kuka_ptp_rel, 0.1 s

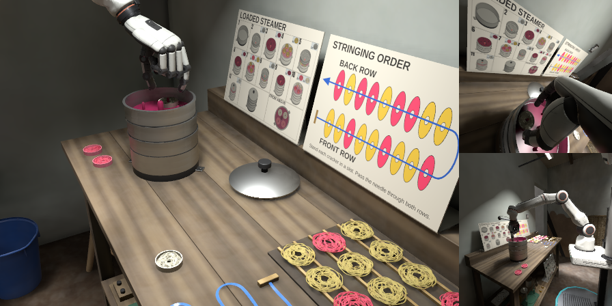R joints -19 34 76 -62 79 70, 745 108 229, 0 0 -100, 53 -85 0, 43, tips 21 22 177, 21 110 178, 9 62 105, -14 57 94, -30 56 84. Torso joints 527. Base. Camera 97 -898 613, 59 67 -45, 75 -66 -1

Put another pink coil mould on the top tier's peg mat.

PTP_REL {A1 -0.92, A2 -1.23, A3 1.11, A4 -0.33, A5 1.10, A6 0.70}
GRIP(43.1)
